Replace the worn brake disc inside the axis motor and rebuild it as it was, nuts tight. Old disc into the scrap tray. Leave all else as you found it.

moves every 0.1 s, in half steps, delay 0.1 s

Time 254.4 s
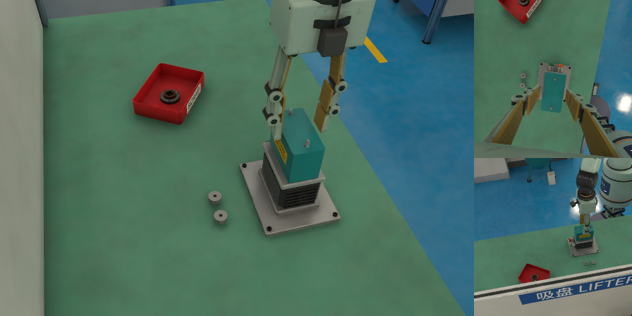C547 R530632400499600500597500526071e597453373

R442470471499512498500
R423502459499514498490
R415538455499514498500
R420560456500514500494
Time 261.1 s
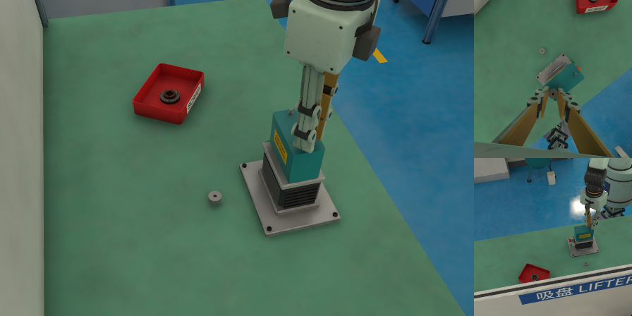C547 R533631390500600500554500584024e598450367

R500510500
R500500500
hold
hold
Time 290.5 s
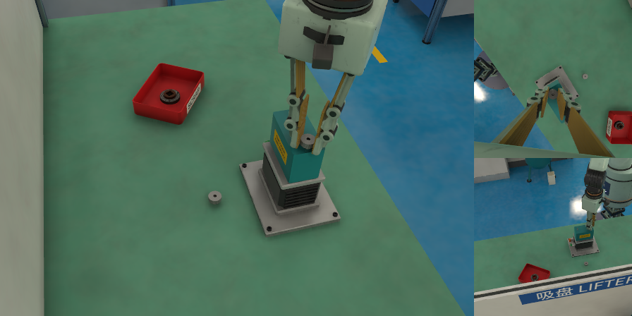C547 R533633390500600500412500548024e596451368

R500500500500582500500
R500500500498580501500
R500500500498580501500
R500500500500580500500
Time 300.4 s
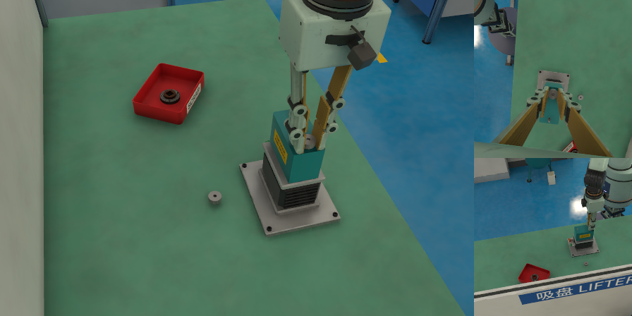C547 R533633390500600500402500481024e596452368

R500500500500580500500
R500500500500582500500
R500500500500582500500
R500500500500582500500
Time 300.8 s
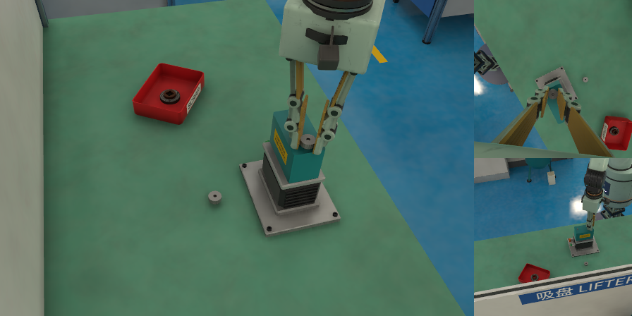C547 R533633390500600500408500540024e596452368

R500500500500580500500
R500500500500582500500
R500500500500582500500
R500500500501582502500
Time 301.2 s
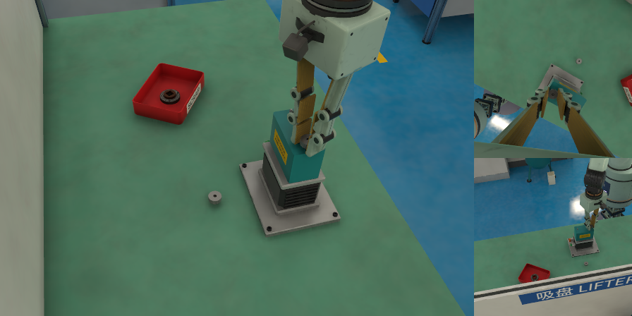C547 R533633390500600500447500585024e596452368

R498500501501582502500
R498500501500584500500
R498498501499566498500
R500498500500532500500
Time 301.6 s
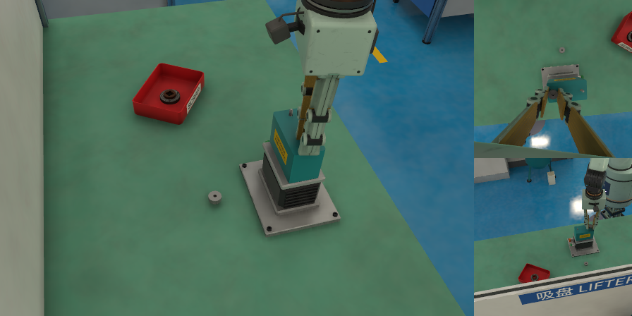C547 R533634390500600500504500600024e596452368

hold
hold
hold
hold
hold
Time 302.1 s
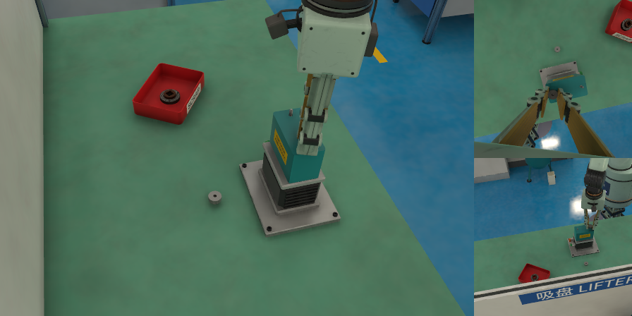C547 R533634390500600500511500599024e596452368

hold
hold
R500496500500500500514
hold
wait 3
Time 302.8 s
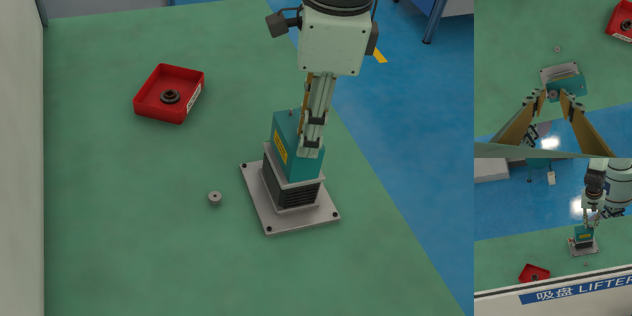C547 R533633390500600500511500599038e597451368

hold
R500490500
R500474500
R498454501500488500500
R493440501500464500500
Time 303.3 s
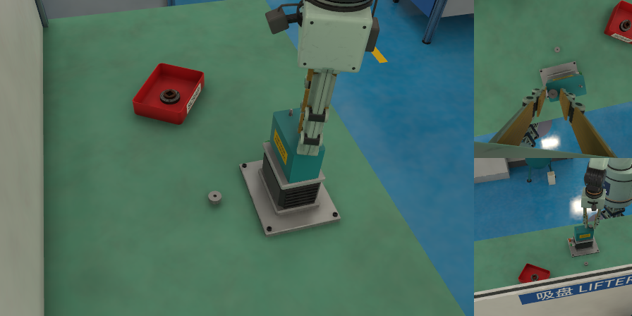C547 R533631390500600500511500599038e598450367

R483440501499444498500
R467446503499434498500
R451462505499432498500
R441478505500432500500
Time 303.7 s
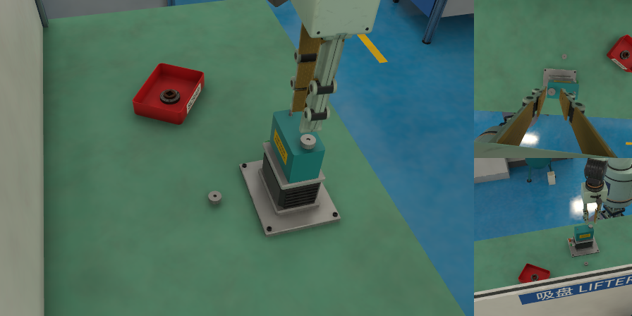C547 R529618391500600500474500597038e604446365

R435498507500432500500
R433516509500432500500
R438530508501434502500
R444542506500432503500
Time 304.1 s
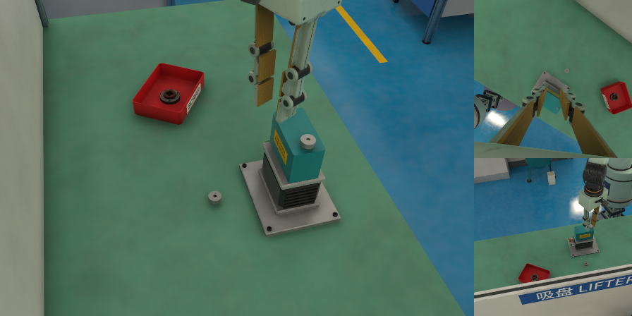C547 R516616392501600500430501571038e597451366

R450548504500432503500
R454556505500432503500
R462560504501434504500
R468562504501434504500
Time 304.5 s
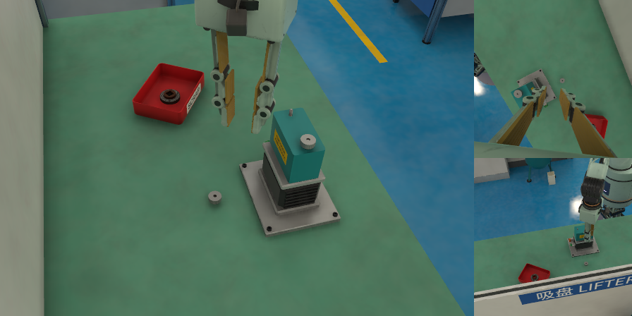C547 R505626393502600499404502527038e585460368

R473564501500432503503
R476566501500432503500
R480568503501432504500
R484568502501432504500
